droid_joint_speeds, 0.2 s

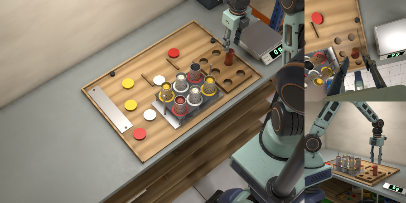R joints 34 26 11 105 -7 50 -19, 457 -203 148, 0 0 -100, -1 -100 0, 49. Torso joints 403. Base. Camera -191 656 1286, 46 -32 -83, -62 -78 -5

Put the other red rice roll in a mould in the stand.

[-0.01, 0.07, -0.02, 0.06, -0.02, -0.13, 0.01, 0.64, 0.000, 0.000, 0.000, 0.00]
